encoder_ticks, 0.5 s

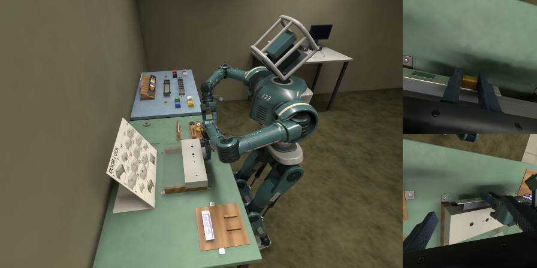R joints 75 68 -79 128 -79 64 -145, 348 -149 183, -1 53 -85, -36 79 49, 110. L joints 83 16 -104 103 79 -76 89, 379 4 63, 1 -1 -100, 0 100 -1, 24. Torso joints 433. Base. Camera 531 906 887, -10 -80 -59, -99 14 -1
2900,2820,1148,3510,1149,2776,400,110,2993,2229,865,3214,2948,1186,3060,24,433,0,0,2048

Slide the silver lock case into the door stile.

2900,2820,1148,3510,1149,2776,400,110,2993,2225,871,3187,2952,1188,3036,0,433,0,0,2048
